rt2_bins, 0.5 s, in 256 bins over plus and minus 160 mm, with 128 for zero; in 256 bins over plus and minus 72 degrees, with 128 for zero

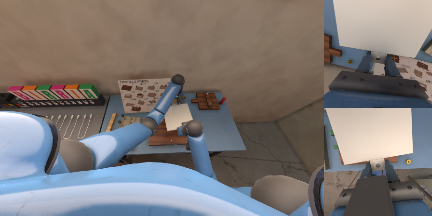R 362 -78 203, 27 9 -96, 31 -95 0, 40. L 582 -6 199, 0 0 -100, -31 95 0, 40. Base. Camera 98 15 870, 53 8 -84, 16 -99 0

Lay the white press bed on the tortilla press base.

0 128 128 128 128 128 128 174 128 128 128 128 128 128 174 125 136 129
